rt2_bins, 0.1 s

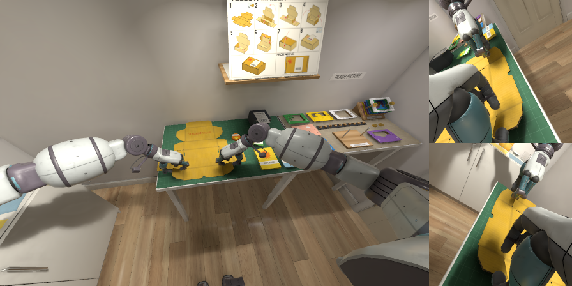R 572 -147 31, 1 4 -100, 10 99 4, 22, tips 24 27 136, 25 83 136, 8 54 93. L 575 124 32, 1 -5 -100, -8 100 -5, 21, tips 23 -27 135, 26 -83 135, 8 -54 93. Base. Head -9 49. Camera 165 -12 686, 65 -10 -75, -15 -99 0

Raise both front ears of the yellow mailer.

0 128 132 132 121 128 129 246 128 129 127 128 128 128 128 128 128 128 124 132 135 128 129 248 128 127 128 128 128 128 128 128 128 128 128 128 128 128
